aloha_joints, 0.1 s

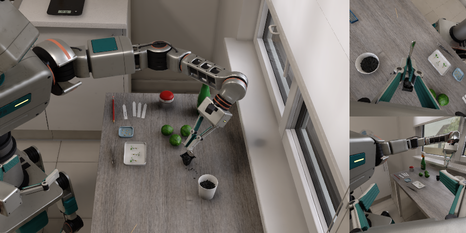R joints 60 40 -29 122 -73 73 -73, 445 -49 288, -25 97 -7, 95 26 15, 144. L joints 115 56 -89 58 -100 131 48, 635 432 170, -18 -60 -78, -98 12 13, 5. Torso joints 153. Camera 1327 -487 1330, -48 57 -67, 73 68 6
[1.999, 0.972, -1.551, 1.016, -1.737, 2.284, 0.834, 0.04, 1.049, 0.695, -0.498, 2.131, -1.271, 1.274, -1.272, 1.00, 0.153]

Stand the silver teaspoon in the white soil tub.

[2.031, 0.813, -1.546, 0.873, -1.800, 2.224, 0.969, 0.00, 1.050, 0.695, -0.498, 2.132, -1.272, 1.273, -1.271, 1.00, 0.153]
